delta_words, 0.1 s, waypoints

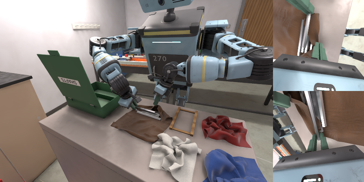R -32 392 608, 27 86 42, -45 50 -74, 13. L 91 370 598, -33 94 13, 54 7 84, 2. Base. Camera 420, -2 44 90, 100 5 0

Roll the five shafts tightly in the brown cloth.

R left 2 up 4 tipnear 1 cw 1 close 5 L left 1 away 1 tipright 1 close 2 B500501500
